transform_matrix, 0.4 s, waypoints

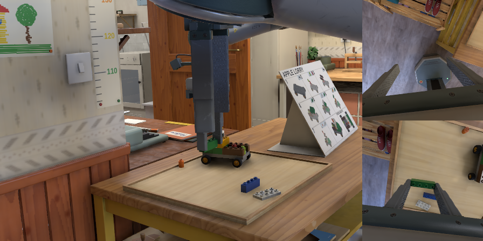R 604 -348 932, 0 0 -100, -36 -93 0, 63. L 515 88 1090, 0 0 -100, 0 -100 0, 128. Base. Camera 404 717 1212, 24 -95 -20, -97 -24 -5
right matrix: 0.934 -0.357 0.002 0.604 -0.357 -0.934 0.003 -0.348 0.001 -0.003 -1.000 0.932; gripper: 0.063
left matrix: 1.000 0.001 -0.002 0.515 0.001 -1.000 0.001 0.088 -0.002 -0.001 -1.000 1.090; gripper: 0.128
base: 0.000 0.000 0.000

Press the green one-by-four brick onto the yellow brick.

right matrix: 0.965 -0.264 -0.001 0.602 -0.264 -0.965 0.004 -0.502 -0.002 -0.003 -1.000 0.952; gripper: 0.050
left matrix: 1.000 0.001 -0.001 0.515 0.001 -1.000 0.001 0.087 -0.001 -0.001 -1.000 1.090
